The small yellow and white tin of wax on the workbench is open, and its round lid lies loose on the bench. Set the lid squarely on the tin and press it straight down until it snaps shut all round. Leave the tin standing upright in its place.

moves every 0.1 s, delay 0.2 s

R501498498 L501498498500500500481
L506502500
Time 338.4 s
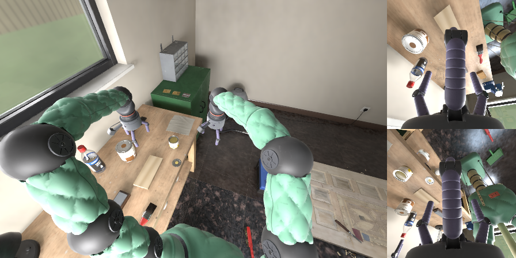C548 R530655376500600500594500466102e556577294 L434650370500600500594500466102e435560287

L515509502
L528521506
L539531510
L546540512
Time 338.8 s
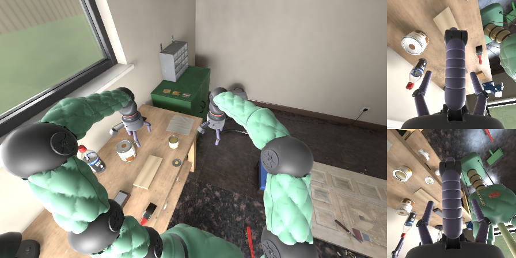C548 R530655376500600500594500466102e556577294 L437652371500600500594500466098e435561288

L548545513
L546548512
L543550511
L540553510
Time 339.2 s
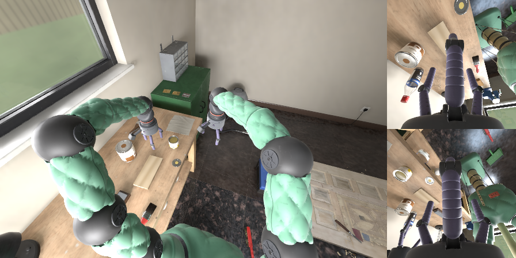C548 R530655376500600500594500466102e555577294 L452667376500600499594500466083e438564297

L536556509
L532559507
L528561506
L523562505
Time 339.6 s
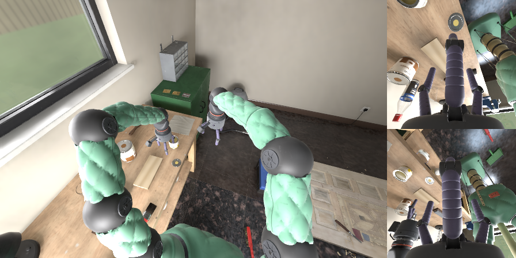C548 R530655376500600500594500466102e555577294 L466686380500600499594500466083e443572311

L519564504
L514561503
L509556502
L505545501
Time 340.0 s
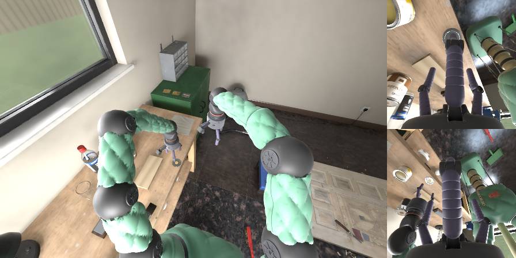C548 R530655376500600500594500466102e555577293 L474708382500600499594500466083e448583324

L502534499
L501521499
hold
hold
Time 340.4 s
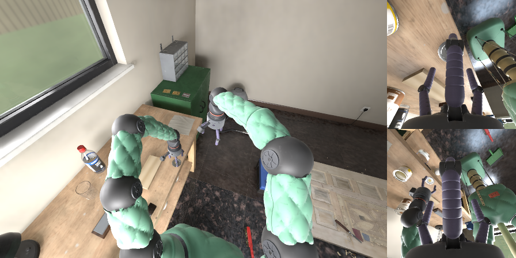C548 R530655376500600500594500466102e555577293 L475724382500600499594500466083e451594332

hold
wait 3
L501497497
L501496497
hold
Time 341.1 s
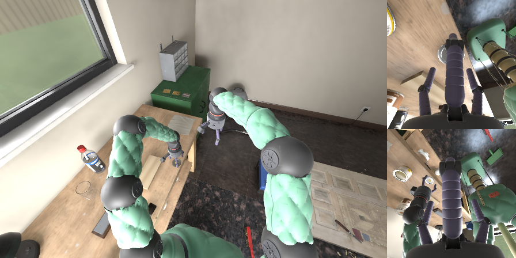C548 R530655376500600500594500466102e555577293 L475726382500600500594500466083e451596333

hold
hold
L499506500
L498512500
L498516499
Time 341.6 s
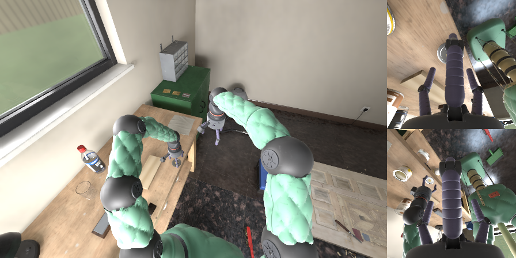C548 R530655376500600500594500466102e555577293 L475725382500600500594500466083e451596333

L499514499
L500510499
L501506499
L501503499
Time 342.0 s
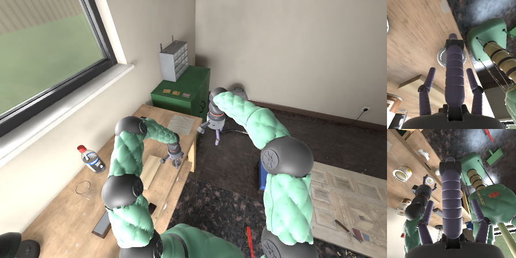C548 R530655376500600500594500466102e555577293 L475731382500600500594500466083e451599335

L501501498
hold
hold
hold
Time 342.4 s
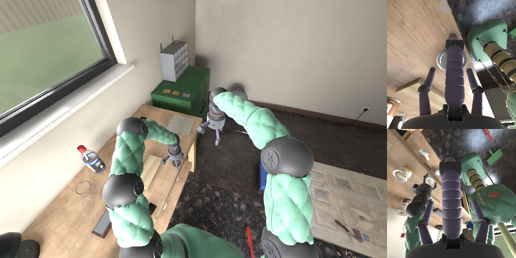C548 R530655376500600500594500466102e555577293 L475733382500600500594500466083e451601336

L501498499501500500473
hold
hold
L500498498
hold
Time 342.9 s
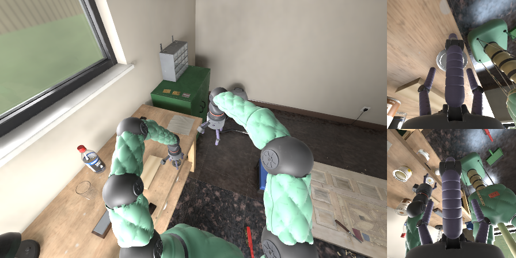C548 R530655376500600500594500466102e555577293 L475733382500600501594500466083e451601335

hold
hold
hold
hold
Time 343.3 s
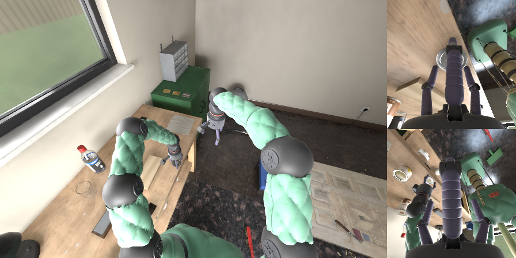C548 R530655376500600500594500466102e555577294 L475732382500600500594500466069e451601336

hold
L501493499
L501484500
L500471502
L499460506
L497451513
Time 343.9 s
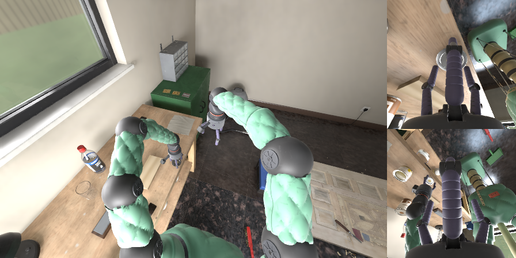C548 R530655376500600500594500466102e555577293 L475730382500600501594500466069e451600334

L496448523
L493452534
L492461544
L490473552
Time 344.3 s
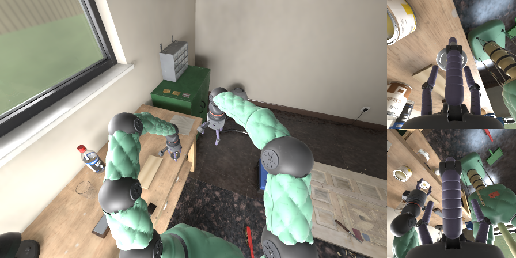C548 R530655376500600500594500466102e555577294 L473714388500600501594500466069e450591330

L489484556
L490495554
L491502547
L493505536
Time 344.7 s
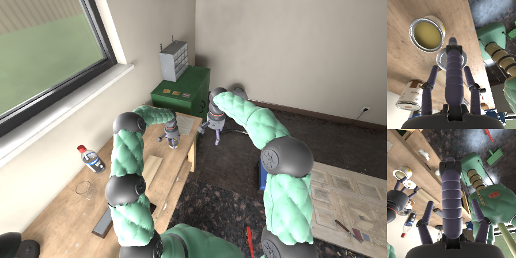C548 R530655376500600500594500466102e555577293 L470705407500600500594500466069e451594334

L494505525
L497502513
hold
hold
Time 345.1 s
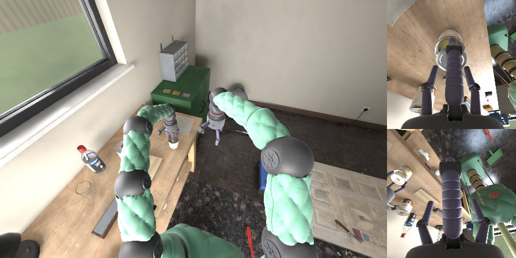C548 R530655376500600500594500466102e555577293 L467707419500600500594500466069e453605341

L501498499
hold
L501500499
L501505498
L501510497
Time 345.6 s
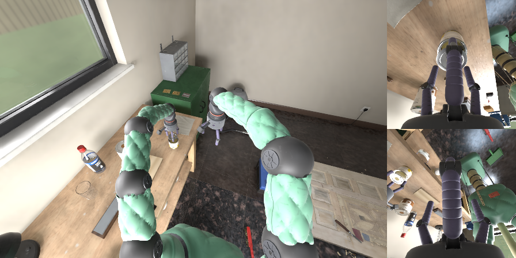C548 R530655376500600500594500466102e555577293 L467708420500600501594500466069e453606342

L501514497
L501513498
L501510498
L501506498
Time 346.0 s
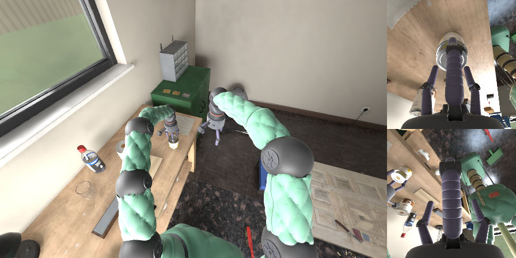C548 R530655376500600500594500466102e555577293 L467711420500600501594500466069e453608343

L500504498
L500504498
L500506497
L500508497
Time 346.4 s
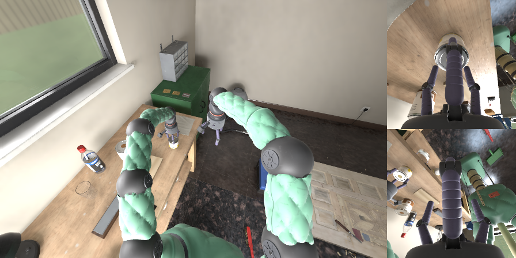C548 R530655376500600500594500466102e555577293 L468714420500600501594500466069e454610343

L500510496
L500511496
L500511496
hold
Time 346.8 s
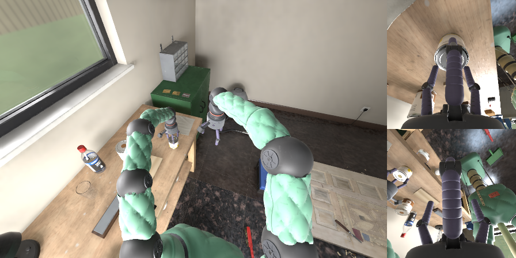C548 R530655376500600500594500466102e555577294 L467715420500600501594500466069e453611344

hold
L501505497499500500518
L501500498
L501499498
L501498498
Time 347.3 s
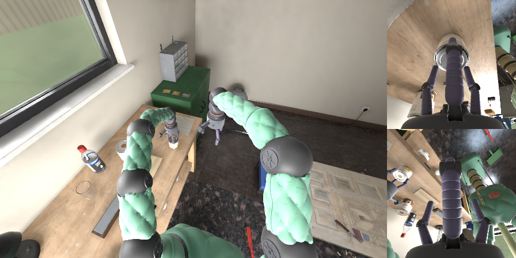C548 R530655377500600500594500466102e555577294 L467715420500600500594500466069e453611345

L501491498
L501481499
L501468499
L500457499
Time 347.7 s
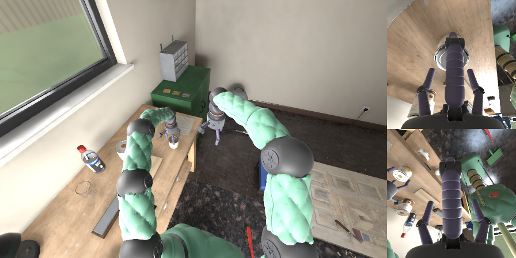C548 R530655376500600500594500466102e555577293 L468714420500600500594500466087e454611344

L500450498
L501449498
L501458498
L501469499
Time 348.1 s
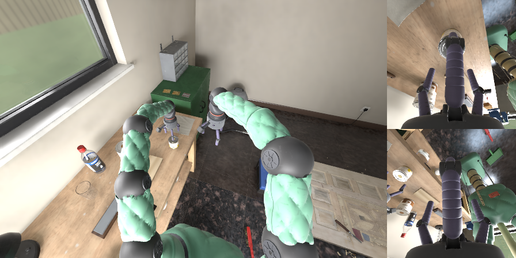C548 R530655376500600500594500466102e555577293 L467700420500600500594500466087e453604341

L501482499
hold
hold
hold
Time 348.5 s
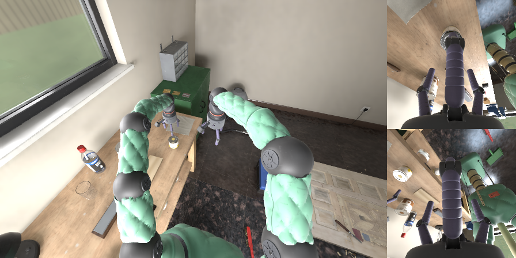C548 R530655376500600500594500466102e555577293 L468690420500600500594500466087e453598338

hold
hold
hold
hold
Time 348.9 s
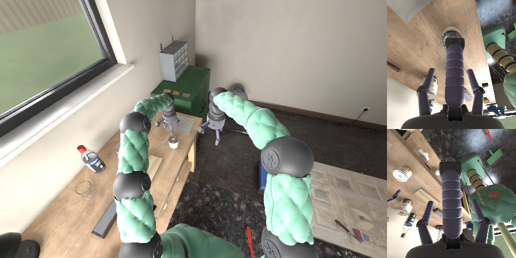C548 R530655376500600500594500466102e555577293 L468690420500600500594500466087e454598338

L500498498
hold
hold
hold
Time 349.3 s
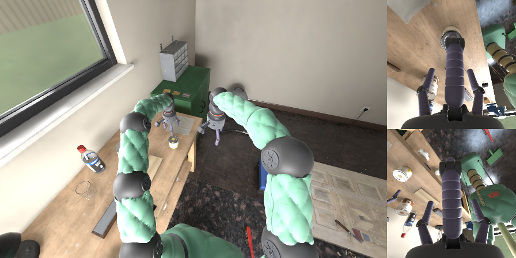C548 R530655376500600500594500466102e555577293 L468690420500600500594500466087e454598338

done
